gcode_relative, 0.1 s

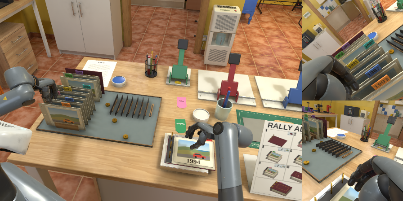R 624 -183 133, -25 42 -87, 78 62 7, 36, tips 17 21 124, 26 73 125, 6 73 124, -13 40 66. L 466 421 202, 6 2 -100, -92 -38 -6, 13, tips 17 -32 124, 25 -61 124, 6 -61 125, -13 -40 67. Base. Camera 12 -329 870, 66 37 -65, 50 -86 3

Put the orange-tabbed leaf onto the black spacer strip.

T1 G91 G1 X-2.6 Y-6.7 Z0.6 A0.6 B1.4 C-3.5 S35.6
T2 G91 G1 X0.0 Y0.0 Z0.0 A0.0 B0.0 C0.0 S13.1
